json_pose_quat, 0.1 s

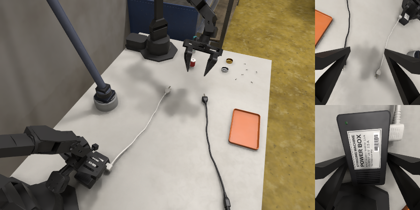R 125 -303 20, 1 7 -100, 99 -13 0, 66. L 346 145 178, 1 -68 -73, -93 -28 25, 66. Camera 449 -521 700, -25 63 -74, 93 37 0
{"right": {"position": [0.125, -0.303, 0.020], "rotation": [0.025, -0.751, -0.659, -0.029], "gripper": 0.066}, "left": {"position": [0.346, 0.145, 0.178], "rotation": [0.300, 0.773, -0.519, 0.207], "gripper": 0.066}}

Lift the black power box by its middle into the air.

{"right": {"position": [0.125, -0.303, 0.019], "gripper": 0.051}}
